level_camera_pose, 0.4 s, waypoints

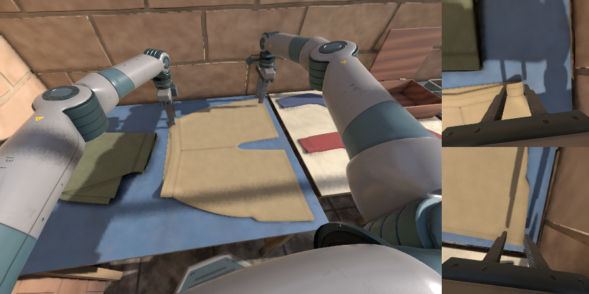R 198 534 765, 0 100 -1, -14 1 99, 47. L -219 537 610, 0 100 0, -13 0 99, 47. Base. Head -19 50. Camera 565, 0 77 63, 100 0 0
R550634441500600499486501599047 L445634402500600500487500599047 B500500500 E500500

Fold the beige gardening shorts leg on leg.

R549637442500600500485500599047 L445637402499600500488500599047 B501501500
